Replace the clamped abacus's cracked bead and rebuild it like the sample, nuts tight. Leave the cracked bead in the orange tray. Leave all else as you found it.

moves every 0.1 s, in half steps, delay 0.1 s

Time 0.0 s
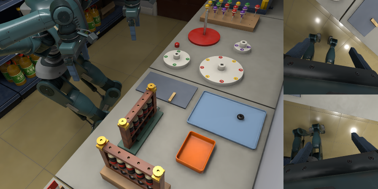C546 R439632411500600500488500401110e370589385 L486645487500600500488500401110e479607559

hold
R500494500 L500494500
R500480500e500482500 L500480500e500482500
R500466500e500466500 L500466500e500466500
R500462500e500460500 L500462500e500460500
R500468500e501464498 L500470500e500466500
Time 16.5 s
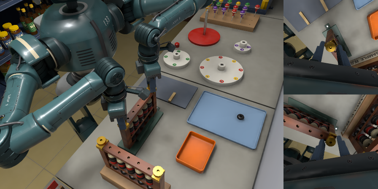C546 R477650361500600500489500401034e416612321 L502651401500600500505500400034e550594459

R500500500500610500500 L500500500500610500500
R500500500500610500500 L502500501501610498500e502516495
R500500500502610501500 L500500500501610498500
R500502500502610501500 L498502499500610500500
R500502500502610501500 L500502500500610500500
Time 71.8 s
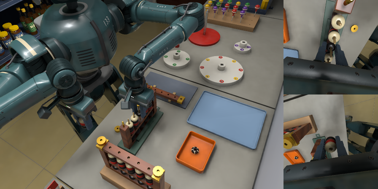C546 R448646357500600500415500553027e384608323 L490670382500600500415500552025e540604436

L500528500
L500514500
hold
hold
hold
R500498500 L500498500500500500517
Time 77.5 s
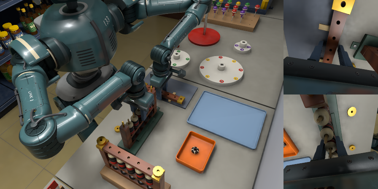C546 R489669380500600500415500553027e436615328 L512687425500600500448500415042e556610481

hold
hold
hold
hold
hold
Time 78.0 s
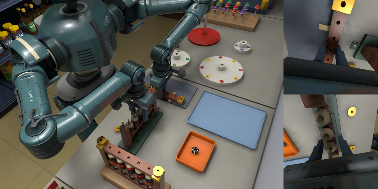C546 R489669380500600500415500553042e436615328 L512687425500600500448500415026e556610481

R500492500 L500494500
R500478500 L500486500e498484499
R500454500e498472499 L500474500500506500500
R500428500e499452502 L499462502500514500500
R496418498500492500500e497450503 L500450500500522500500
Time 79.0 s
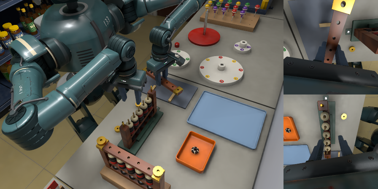C546 R481646381500600500404500528042e431603326 L512664425500600500421500439025e555598485

R450528495500464500500 L498436499501534498500
R451532491500464500500 L496436494500536500500
R453534488499464502500 L491442485500536500500
R455534482499464502500 L486450472500534500500
R458534477500464500500 L479462460500534500500e491474452
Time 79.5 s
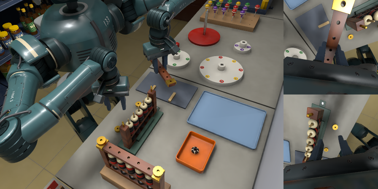C546 R468655378500600500400500494042e419610322 L510648421500600500405500469025e553591482

R461536474500464500500 L475478449500536500500e489478438
R463534470498464499500 L471492443500536500500
R467534465498464499500 L471502443500534500500
R471534463500464500500 L471504443500534500500
R472532459500464500500 L471504443500534500500
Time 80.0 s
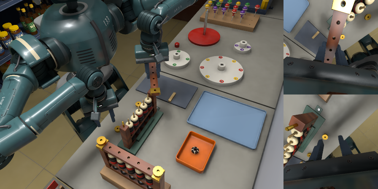C546 R458664369500600500408500460042e402616320 L503645406500600501400500503025e550588464

R475534458500464500500 L471506443500534500500
R479538460498462499500 L471506443497536501500
R484542468498464499500 L471506443497536501500e475506443
R490546478500466500500 L471504443500534500500e471502443
R495540487500472500500 L473504448500532500500e471504447
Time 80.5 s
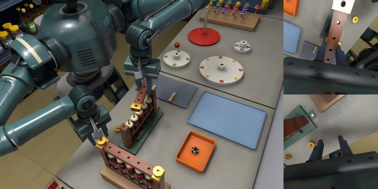C546 R452677359500600501429500429042e388621322 L494647389500600501408500539025e543590447

R496528494498480499500 L476504456500528500500
R500516500498488499500 L483502466498522499500
L488502477498514499500
R500502500 L494500489
L497500497499502502500
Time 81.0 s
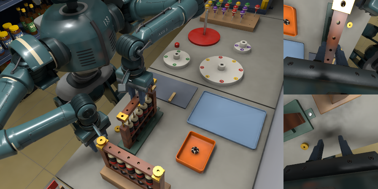C546 R452680359500600500435500424042e387622322 L490648382501600500414500552025e538591439

hold
L502500501500500500500
hold
L500498500
hold
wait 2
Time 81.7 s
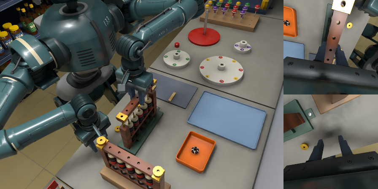C546 R452680359500600500434500424042e387622322 L490648382500600500415500552025e539592439

L497504501
L496512498
L498518499
L500520500
L500520500
L500518500
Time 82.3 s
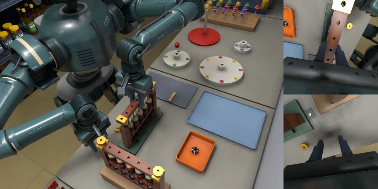C546 R452680359500600500434500424042e387622322 L490652382500600500415500552025e539594438

L500514500
L500512500
hold
hold
hold
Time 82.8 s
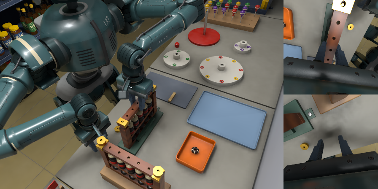C546 R452680359500600500434500424042e387622322 L490655382500600499415500552025e539595438

L502498501
L502494501
L500498500
L498504499
L500506500
hold
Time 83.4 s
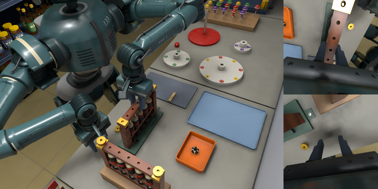C546 R452680359500600500434500424042e387622322 L490655382500600500415500552025e539595438

hold
hold
L500504500
L500510500
L500514500
L500512500
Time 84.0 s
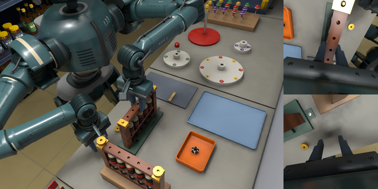C546 R452680359500600500434500424042e387622322 L490657382500600500415500552025e539597438

hold
L500502500
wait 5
L500502500
hold
hold
R500498500 L500502500500500500517
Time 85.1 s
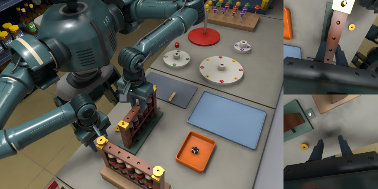C546 R452680359500600500434500424042e387622322 L490658382500600500415500552025e539597437

L500500500
hold
L500498500
L500488500
L500472500500498500500e497480503
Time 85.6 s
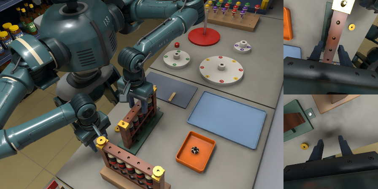C546 R452680359500600500434500424042e387622322 L490657382500600500415500552042e539597438

R500502500 L500456504500490500500e495470506
R500502500 L499446508500480500500e497468512
L498450519500472500500e501468518
L497462531500468500500
L494478541500466500500
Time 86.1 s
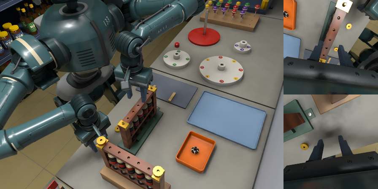C546 R452680359500600500434500424042e387622322 L490645386500600500406500534042e539588442

L496494549500464500500
L494508552502464501500
L494514552502464501500
L496516549500466500500
L496518549500466500500
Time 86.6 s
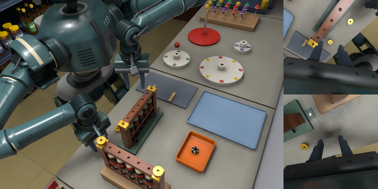C546 R452680359500600500434500424042e387622322 L488646400500600500400500500042e543586450

L494524548500464500500
R501500503 L495528544500464500500e507492523
R506500511 L496534538502464501500
R513500524 L497540531502466501500
R529500544e563502491 L498546523500466500500
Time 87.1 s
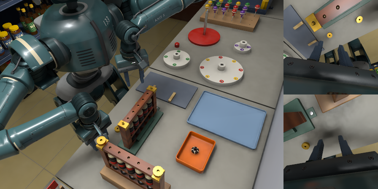C546 R454680363500600500434500425042e391623321 L486656412500600500407500464042e545585455

R539500564502500501500 L499550517500464500500
R542498572 L500552511500464500500
R541500569 L500552504500464500500
R532500552 L500552500500464500500
R518500532 L501552498499466502500
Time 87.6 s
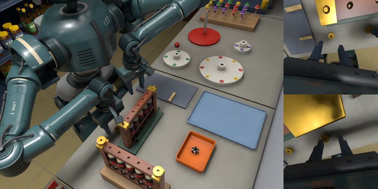C546 R464680378500600500434500424042e416626322 L486669414500600501423501437042e546591452

R509500515 L501550498499468502500
L500546500500470500500
R500500500 L500534500498478499500
L500520500498486499500
L500508500500492500500
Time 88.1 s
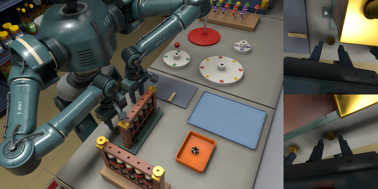C546 R465680380500600500434500424042e418626322 L486680414500600500440500420042e546597449

hold
hold
R500508500 L500508500e499498497
R500518500 L500520500
R500528500 L500530500
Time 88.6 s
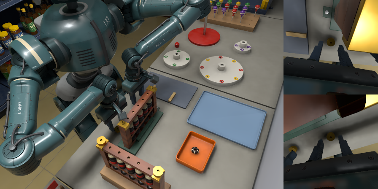C546 R465682380500600500435500424042e418627323 L486682414500600500441500419042e546597448

R500534500 L500534500
R500532500 L500530500
R500522500 L500522500
R499510502 L500512500
R500502500
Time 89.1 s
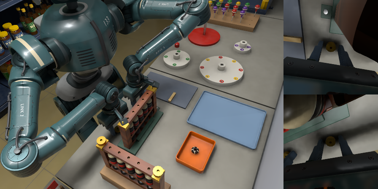C546 R465689380500600500435500424042e417631323 L486689414500600500441500419042e546602446

hold
R500500500
R500500500500500500470 L500500500500500500470
hold
hold
hold
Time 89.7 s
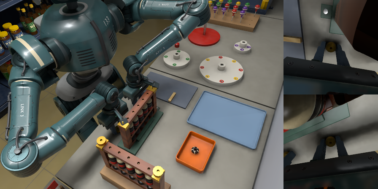C546 R465689380500600500435500424024e417631323 L486689414500600500441500419025e546602446

hold
hold
R500498500 L500498500
R500486500 L500486500
R500468500500498500500 L500470500500498500500
R500444500500488500500 L500450500500486500500
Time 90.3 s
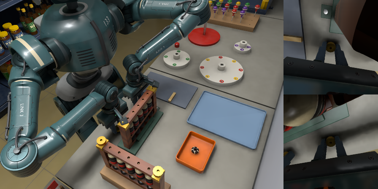C546 R465685380500600500435500424024e418629323 L486686414500600500441500419024e546600447

R500422500500476500500 L500434500500474500500e498456519
R500406500500470500500 L499424502500468500500e496450523
R499400497499468502500 L499420502500466500500e496452524
R502400495499466502500 L500420500500464500500e495452526
R508404486500466500500 L501420498500464500500e494454528
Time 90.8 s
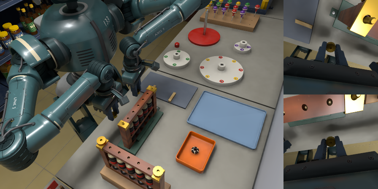C546 R466657379500600500462500408024e420615322 L486663414500600500471500404024e545587453

R519416467498468499500 L506420496502464501500e493458530
R533434447498468499500 L514424489502466501500e495462531
R541462433500470500500e479472497 L530436476500466500500
R543490429500472500500e483482499 L544452465500466500500
R534504445498478499500e492500499 L551476459500466500500
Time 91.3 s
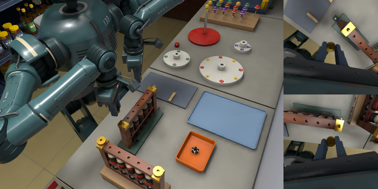C546 R474645366500600501487501401024e416607321 L493646409500600500501500400024e544578461

R522506466498486499500e498506499 L554496458500468500500
R509504484 L541504468498478499500
R502502495 L525506483498486499500
L512504492
hold
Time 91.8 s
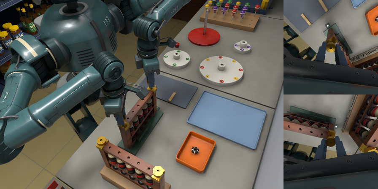C546 R477646361500600500493500400024e416607321 L502646402500600500520500402024e545580462

hold
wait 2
R502506501 L498504499
R502510501 L498510499
R502514501 L500514500
R500514500 L500514500
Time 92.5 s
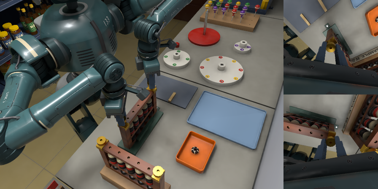C546 R477648361500600500493500400024e416609321 L502648402500600500520500402024e546581461

R500514500 L500514500
R500512500 L500512500
R500506500
R500504500500506500500 L500502500500506500500
R502504501500544500500 L500502500500544500500
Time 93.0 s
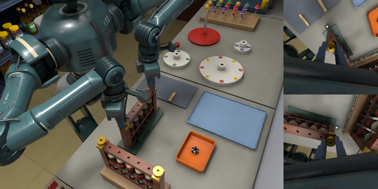C546 R477650361500600500487500401024e416609321 L502650402500600500514500401024e546582461

R503504499500586500500 L500502500500586500500
R503504499502604501500e497490501 L500502500500606500500e507522494
R503504499502608501500 L500502500500610500500
R503504499502610501500 L500502500501608498500
R503504499502610501500 L500502500501608498500e506520496
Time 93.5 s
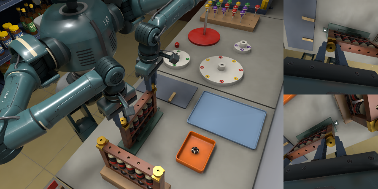C546 R477650361500600500415500447024e415607321 L502650402500600500432500427024e548588460

R503504499502608501500 L500502500500610500500
R503504499500608500500e497488501 L500502500501610498500
R503504499500610500500 L502502501501608498500e504518495
R501504498503610499500 L502502501501608498500
R501504498501608498500 L502502501501608498500
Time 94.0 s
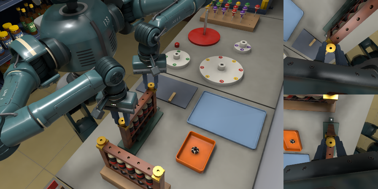C546 R477650361500600500411500545024e414604321 L502651401500600500402500521024e550594459

R501504498500608500500 L502502501501606498500e503516497
R501504498502610501500 L502502501501606498500
R501504498502608501500 L502502501501608498500
R501504498502608501500e497488501 L502502501501608498500e502514496
R501504498502610501500 L502502501499608497500
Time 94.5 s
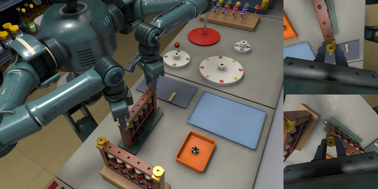C546 R477650361500600500492500600024e414602322 L502651402499600500467500594024e551599458

R501504498502610501500 L503502499499608497500
R501504498502608501500 L503502499501608498500e502514496
R501504498502608501500 L503502499501608498500
R501506498502610501500e497484503 L503502499498608499500
R501504498502610501500 L503502499498608499500
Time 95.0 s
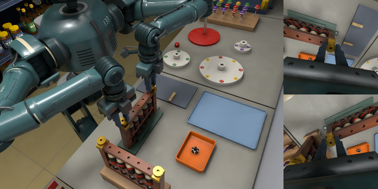C546 R477650361500600500581500559024e413599322 L502651402499600500564500577024e551603457

R501504498502608501500 L501502498499608497500e501506498
R501506498502608501500 L501502498499606497500
R501506498502610501500 L501502498500608500500
R500506500502608501500 L501502498500608500500
R500506500502600501500 L501502498500600500500
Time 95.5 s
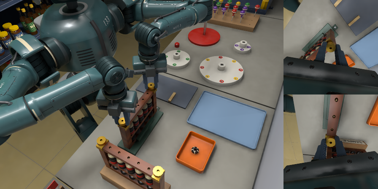C546 R477650361500600499592500461024e413596323 L502651402500600500599500485024e551607456

R500506500502564501500 L501502498500562500500
L501502498500522500500
Le498492499
R500506500500502500500
hold
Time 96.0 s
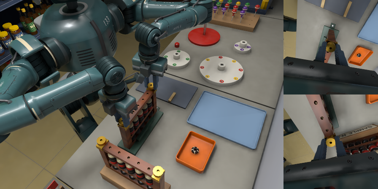C546 R477650361500600499578500437024e413595323 L502651402500600500591501458024e551607456

hold
R500504500503500499510 L501500498500498500510
hold
R500502500500500500500
R500498500498492499500 L500500500498492499500
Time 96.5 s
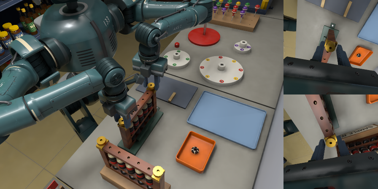C546 R477650361500600500578500437034e413595323 L502651401499600500591501458034e551607456

R500498500498454499500 L499500502500454500500
R500500500500412500500e501506498 L500500500500412500500
R500502500500394500500 L501500498500394500500
R500500500500392500500 L500500500500390500500
R500500500500390500500 L500500500500390500500e500484504
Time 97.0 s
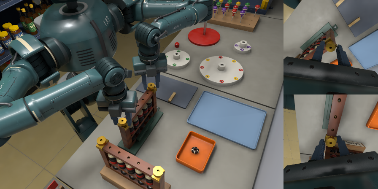C546 R477650361500600500598500518034e413598322 L502651402500600500591500543034e551605457

R500500500498390499500 L500500500500390500500
R500500500498390499500 L500500500500390500500
R500500500500390500500e501506498 L500500500499392502500e498484505
R500500500500390500500 L500500500499392502500
R500500500498392499500 L499500502500390500500
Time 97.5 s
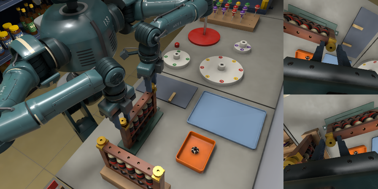C546 R477650361500600500543500590034e414601322 L502651402500600500519500598034e551601458

R500500500498390499500 L500500500500390500500
R500500500500390500500 L500500500500390500500e497480503
R500500500500390500500 L500500500500390500500
R500500500500390500500e501508498 L500500500500390500500
R500500500500390500500 L500500500499390502500
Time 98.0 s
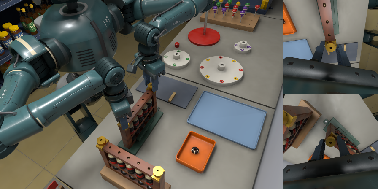C546 R477650361500600500435500576034e414604322 L502651402501600500418501557034e550596458

R500500500498392499500 L500500500499392502500e496480505
R500500500498392499500 L500502500500392500500
R500500500500390500500e502504501 L498500499500390500500
R500500500500390500500 L500500500499390502500
R500500500500390500500 L500498500499390502500e494476504
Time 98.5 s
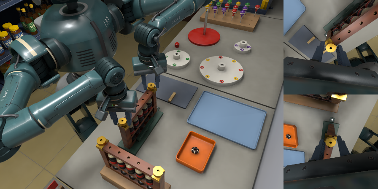C546 R477650361500600500400500492034e415606321 L502651402500600500405500468034e549591459

R500500500500390500500 L500498500500390500500
R500500500498392499500 L500500500500390500500
R500500500498392499500 L500502500500390500500e492478503
R500500500500390500500 L500500500500390500500
R500500500500390500500 L500500500500392500500
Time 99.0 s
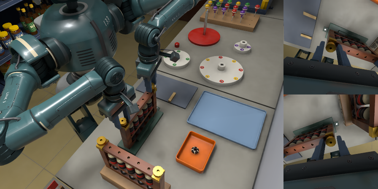C546 R477650361500600500457500410034e415609321 L502651402500600501481501402034e547584460

R500500500498398499500 L500500500499398502500e489476504
R500500500498436499500 L500500500498438499500
R498500499500478500500 L500500500498478499500
L500500500
hold
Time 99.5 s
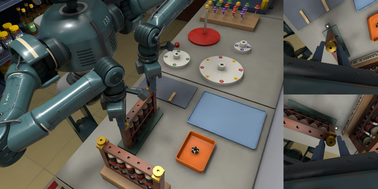C546 R477650361500600500505500400034e416611321 L502651402500600500530500405034e545581461

R500500500500500500478 L500500500500502500478
hold
hold
hold
R500500500500508500500 L500500500500508500500
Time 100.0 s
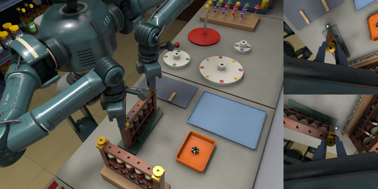C546 R477650361500600500505500400024e416611321 L502651402500600500529500404024e545581461

R500500500500548500500 L500500500500546500500
R500500500500588500500e499486502 L500500500500588500500
R500500500502606501500 L500500500500606500500
R500500500502608501500 L500500500500608500500e507520494
R500500500502608501500 L500500500501608498500
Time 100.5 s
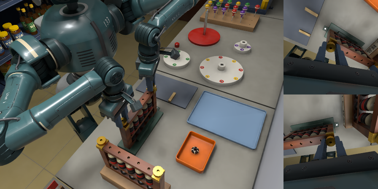C546 R477650361500600500435500424024e415608321 L502651402500600500455500411024e548586460

R500502500502610501500 L500500500501610498500
R500502500502610501500 L500500500503610499500
R500502500502610501500 L500500500501610498500e504518495
R500502500503610499500 L500500500501610498500
R500502500503610499500e495484502 L502500501501610498500
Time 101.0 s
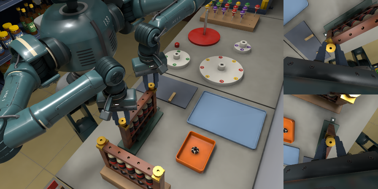C546 R477650361500600500402500519024e415606321 L502651402500600500400500494024e550593459

R498502499502610501500 L502500501501610498500
R498502499502610501500 L502500501501610498500e502512496
R498502499502610501500 L502500501501608498500
R498502499502610501500 L502500501501608498500
R498502499502610501500 L502500501499610497500
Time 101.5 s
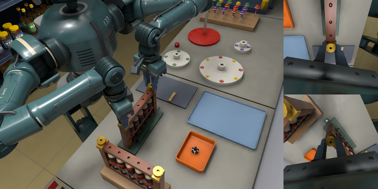C546 R477650361500600500467500595024e414603322 L502651402499600500445499583024e551598458

R498502499502610501500 L502500501499610497500e500510496
R498502499502608501500 L503500499499610497500
R497502501502608501500e497484503 L503500499499610497500
R497502501502610501500 L503500499499610497500
R497502501502610501500 L503500499498610499500
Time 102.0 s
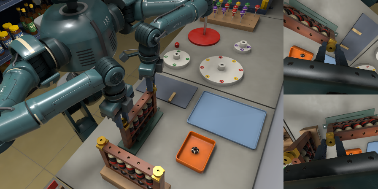C546 R477650361500600499573500568024e414600322 L502651402499600501554500584024e551602457

R497502501502610501500 L503500499498610499500e499508497
R499502502503610499500 L503500499498610499500
R499502502503610499500 L501500498498608499500
R499502502503610499500e495486502 L501500498498608499500
R499502502503610499500 L501500498498610499500
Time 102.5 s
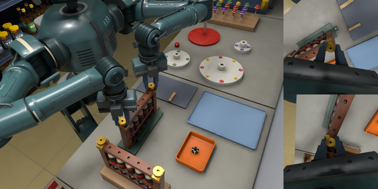C546 R477650361500600499598500481024e413596323 L502651402500600501600500507024e551606456

R499502502503602499500 L501500498498604499500
R499502502503562499500 L501500498498564499500e503504503
hold
hold
R500502500500500500500
